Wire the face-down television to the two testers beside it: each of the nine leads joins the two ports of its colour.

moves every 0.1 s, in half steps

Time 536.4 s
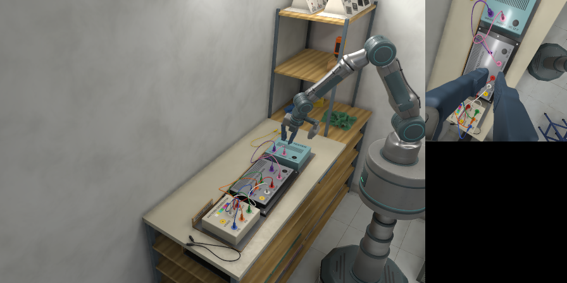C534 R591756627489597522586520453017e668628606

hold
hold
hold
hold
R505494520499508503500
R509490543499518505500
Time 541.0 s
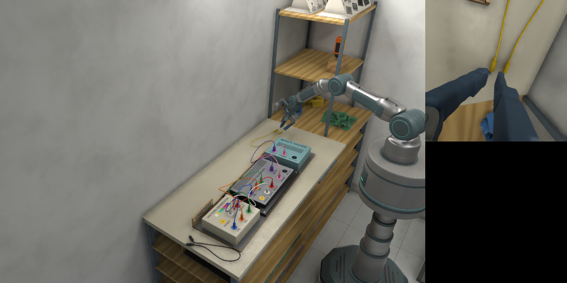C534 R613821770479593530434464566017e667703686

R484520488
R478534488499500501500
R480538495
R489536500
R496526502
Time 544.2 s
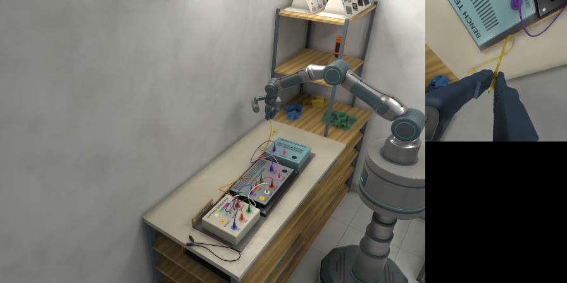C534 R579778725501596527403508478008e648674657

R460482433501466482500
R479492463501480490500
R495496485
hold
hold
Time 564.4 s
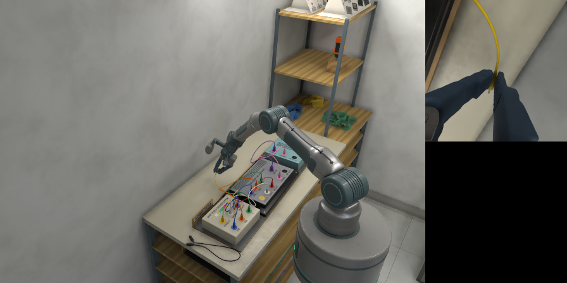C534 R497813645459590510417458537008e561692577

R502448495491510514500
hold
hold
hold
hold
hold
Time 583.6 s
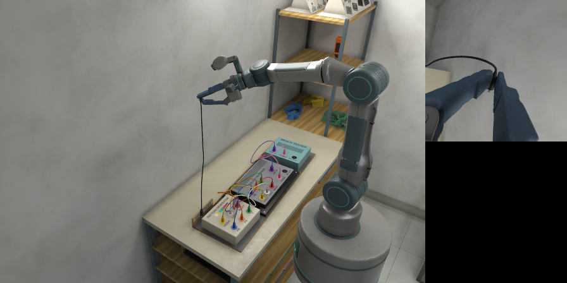C534 R482657562408539504471424558009e609614495

R588478613481526520500
R591482613482528521500
R591486614482528520500
R591490614482528520500
R590492615483526521500
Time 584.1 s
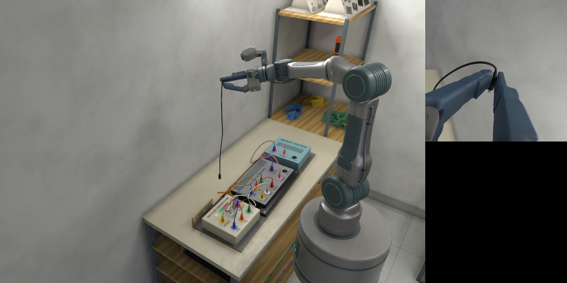C534 R505653591405523521500433574009e610614496

R591492616481526520500
R590494616480528519500
R591494612481528519500
R586496605483526519500
R570498583486520516500
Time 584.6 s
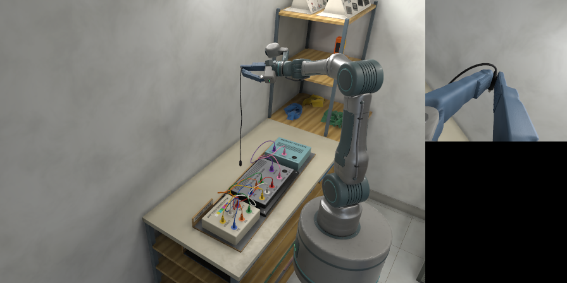C534 R527651620409512539527448581009e609615506

R550498560491516511500
R526498531495510506500
hold
hold
hold
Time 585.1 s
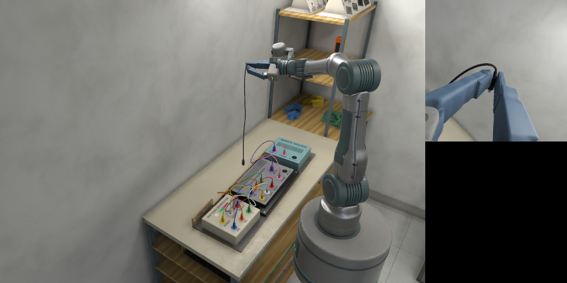C534 R532651626410510543534452581009e609615509

hold
hold
hold
hold
hold
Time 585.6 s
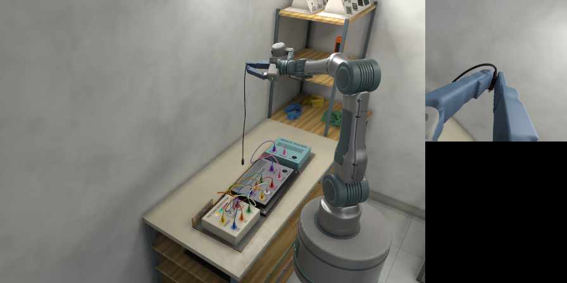C534 R532651626410510543534452581009e609615510

hold
B499498500
B496490500
B492476500
B487461500
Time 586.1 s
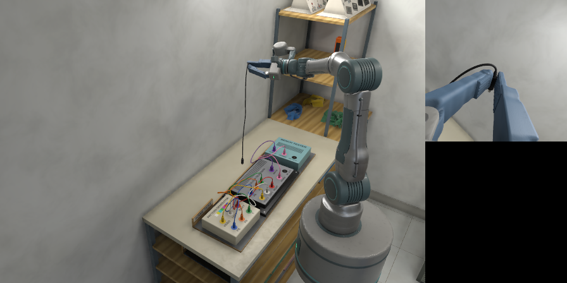C534 R535651630411510543534452581009e611615513

R509500506 B483450500
B480445500
B480445500
B482451500
R497496492 B486461500
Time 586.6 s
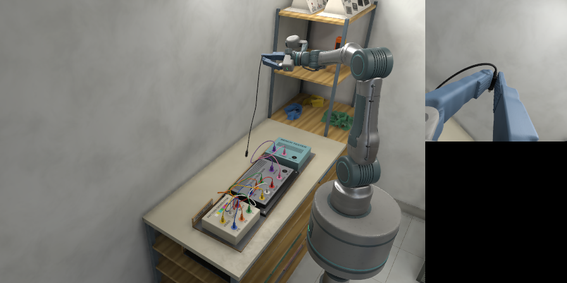C534 R554652654410510543534452581009e628615535

B491475500
hold
hold
hold
hold
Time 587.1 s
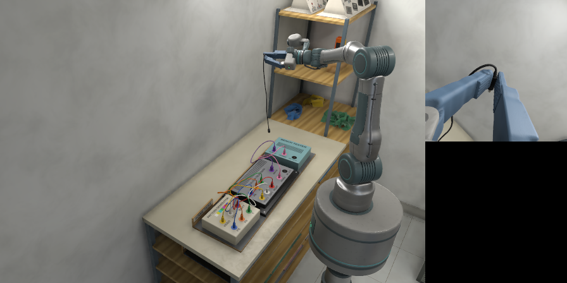C534 R555651656410510543533452581009e633615539

hold
hold
hold
hold
hold
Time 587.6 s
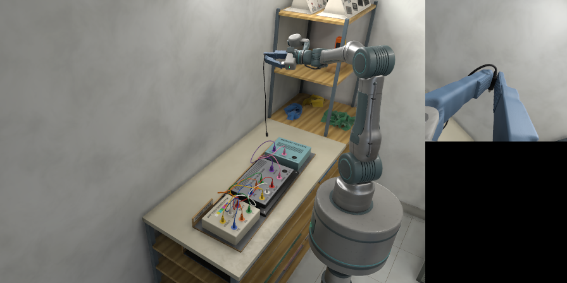C534 R556651657410510543534452581009e632615540

hold
R503498498
R510496507
R525496526
R547494552498502501500
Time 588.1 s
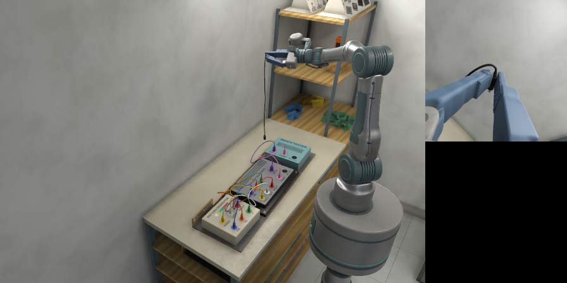C534 R559651661410510543534452581009e633616542

R567496580497504502500
R582494598496506505500
R590496607495508506500
R592494611495510507500
R592494608495510507500
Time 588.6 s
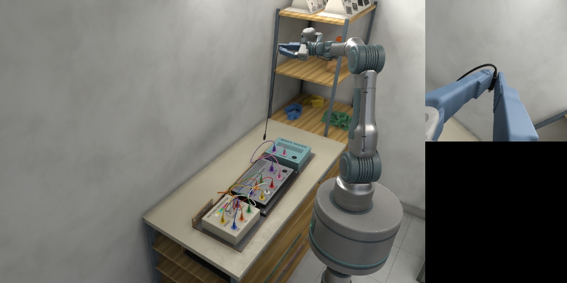C534 R579651688413509548540457581009e636621561

R590496609496510508500
R592502608496510508500
R591510609494510508500
R590522607494510508500
R585538604495510507500
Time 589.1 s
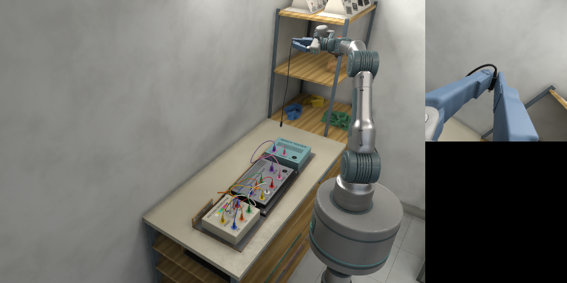C534 R602655716416507553548464580009e644635585

R580556598497510508500
R571572587497510508500
R565592576494510508500
R553606563494510508500
R544620550494510508500
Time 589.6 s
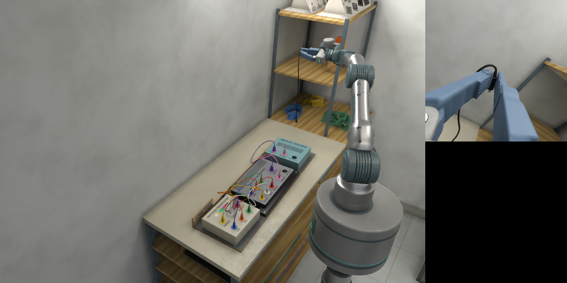C534 R619678737419505559556472578009e652657605

R533628538496510507500
R524634526494510506500
R516638515494510506500
R510640507495510506500
R506640500495508506500
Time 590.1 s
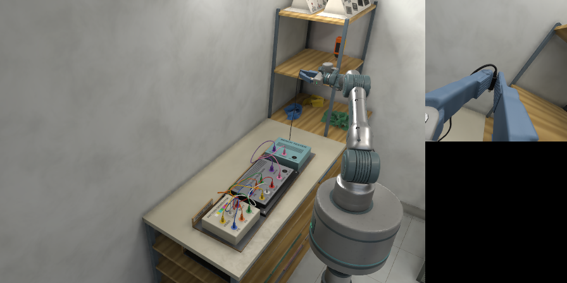C534 R623713743424503565563478574009e655672613

R504642495493508508500
R502642488494508508500
R498640480492508507500
R495636471493508505500
R494634461494508505500
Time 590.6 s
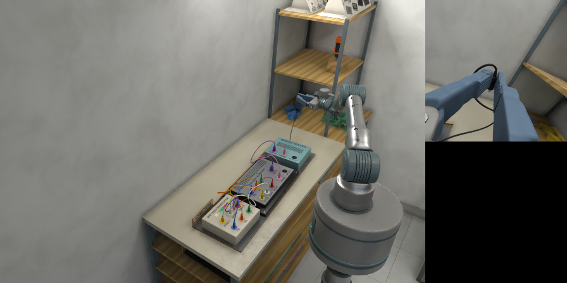C534 R623750739429503570569486571009e655687619

R492628447496508507500
R490616428494508506500
R486600410494508506500
R484576392494508508500
R481556380494506508500
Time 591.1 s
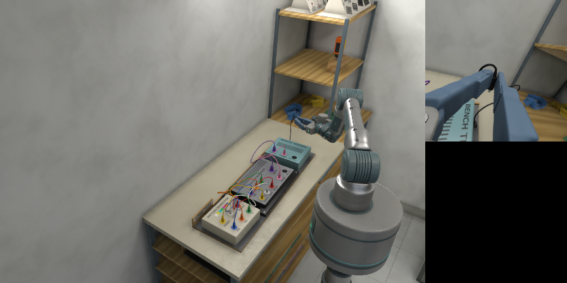C534 R620776718435503576576495565009e654693621

R479536370494506506500
R477534367495504505500
R478540370498502504500
R480558382498500502500
R482578401
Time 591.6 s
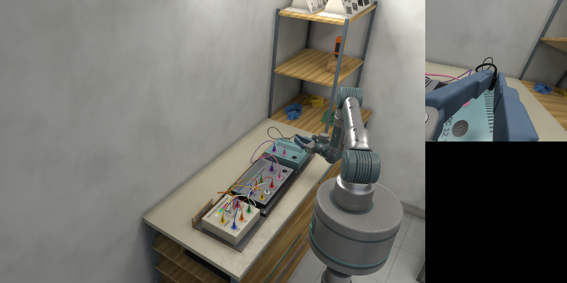C534 R615789687438504578578499562009e653691621

R486586428
R490578453
R496554475
hold
R502504495
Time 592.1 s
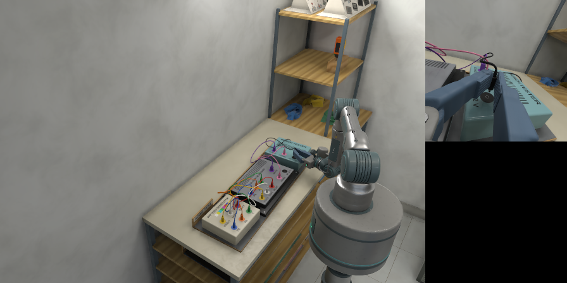C534 R613804678437503578578499563009e653707623

hold
hold
hold
R499506498
R501514497
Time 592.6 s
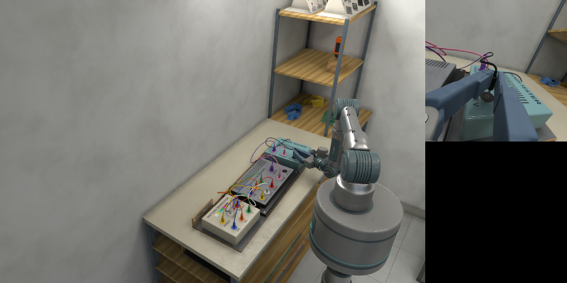C534 R613805678437504578578499563009e654707623

R501518497
R501514497
R501512497
R501508497
hold
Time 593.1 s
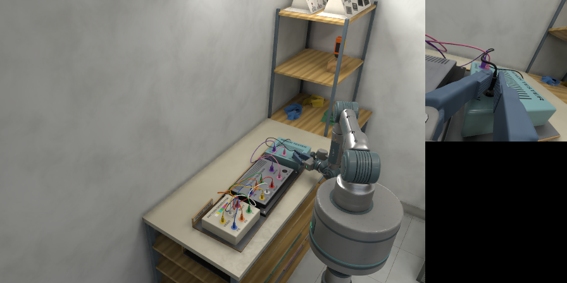C534 R613807678437503578578499563009e654711623

R501506497
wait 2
R501510497
R501516497
R501522497
R499524498
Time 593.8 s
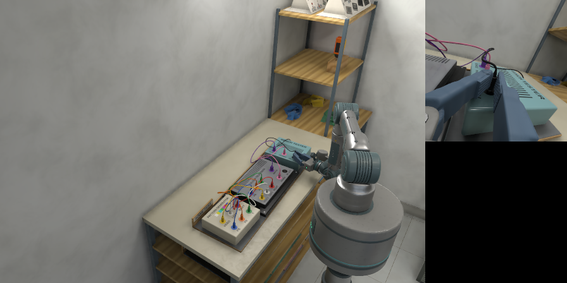C534 R613809678437502578578499563009e654713623

R500528500
R500524500
R500526500
hold
hold
R500508498
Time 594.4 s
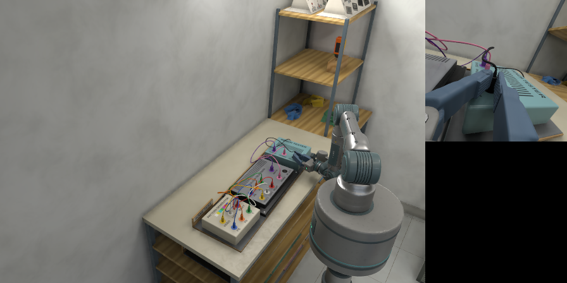C534 R613809678437501577577500563009e654714623

R500494498
R499492498
R500490497
hold
hold
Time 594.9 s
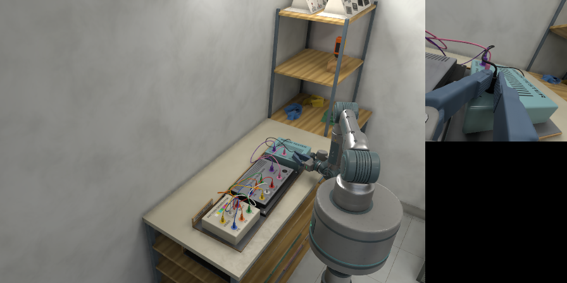C534 R613809678437504578578499563008e654712623

hold
R502500499
R502506499
R502508499
R502508499500500500508
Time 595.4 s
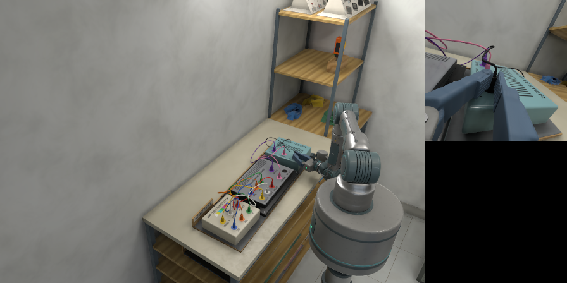C534 R613809678437503578578499563008e654713624

R499504498
R501500498
R509494488
R521488477
R531478463499496498500
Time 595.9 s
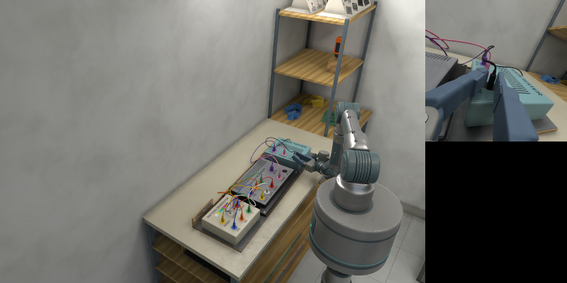C534 R616809675437503578578499563017e656712623

R533464460500490496500
R521456466503474486500
R506456478504456478500
R499460486502446470500
R497464488500444466500
